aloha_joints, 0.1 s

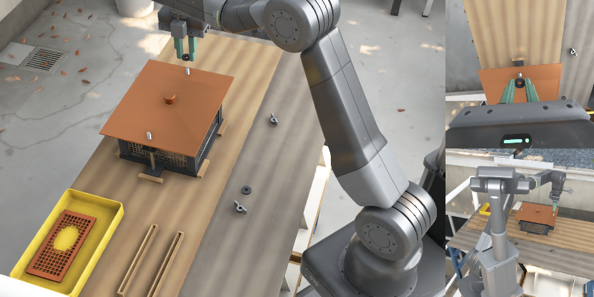R joints 75 44 50 0 86 67, 154 -615 1043, 0 0 -100, -61 79 0, 21. Torso joints 418. Camera 689 357 1894, -37 -57 -73, -83 55 -1
[1.312, 0.763, 0.880, -0.001, 1.496, 1.169, 0.19, 0.418]

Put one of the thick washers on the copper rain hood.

[1.312, 0.775, 0.912, -0.001, 1.453, 1.169, 0.00, 0.418]
